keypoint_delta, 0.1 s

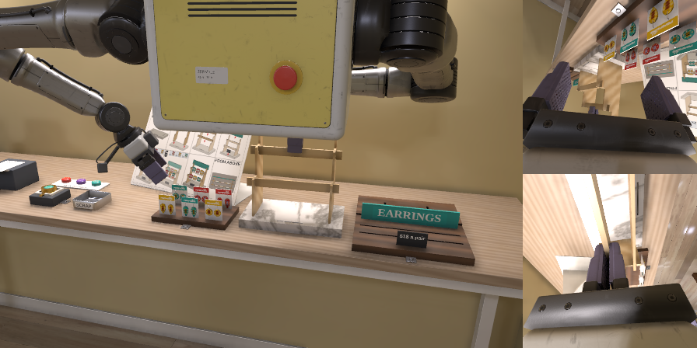R 92 312 1129, 0 100 0, -22 0 -98, 5. L -263 353 1057, 56 82 14, -23 0 97, 94. Base. Camera 508, 0 32 95, 100 0 0

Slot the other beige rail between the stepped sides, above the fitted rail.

R500501500503501513498501487 L500500500
